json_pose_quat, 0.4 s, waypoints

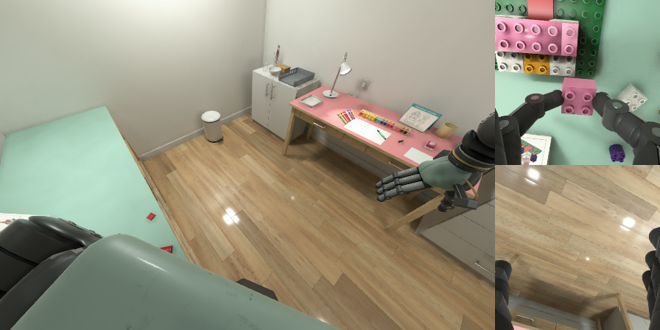R 491 -317 399, 0 0 -100, 0 100 0, 126, tips 0 -75 145, 23 74 147, 0 74 147, -23 74 147. L 11 619 101, -1 1 -100, -47 -88 0, 25, tips 0 23 144, 23 -89 140, 0 -20 146, -23 -101 131. Base. Head 20 49. Camera 126 27 799, 62 22 -75, 34 -94 0
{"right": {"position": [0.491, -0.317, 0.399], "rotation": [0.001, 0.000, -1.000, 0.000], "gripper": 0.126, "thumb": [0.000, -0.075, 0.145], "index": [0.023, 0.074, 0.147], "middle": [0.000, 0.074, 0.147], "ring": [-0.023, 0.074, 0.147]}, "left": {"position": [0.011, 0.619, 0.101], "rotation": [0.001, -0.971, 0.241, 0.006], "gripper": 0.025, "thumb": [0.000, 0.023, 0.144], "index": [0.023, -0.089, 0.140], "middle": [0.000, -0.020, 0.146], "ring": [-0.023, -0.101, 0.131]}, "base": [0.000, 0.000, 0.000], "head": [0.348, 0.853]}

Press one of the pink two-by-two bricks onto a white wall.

{"left": {"position": [0.036, 0.629, 0.102], "rotation": [0.003, -0.971, 0.238, 0.002], "gripper": 0.010, "thumb": [0.000, -0.001, 0.134], "index": [0.023, -0.093, 0.137], "middle": [0.000, 0.015, 0.128], "ring": [-0.023, -0.105, 0.126]}}
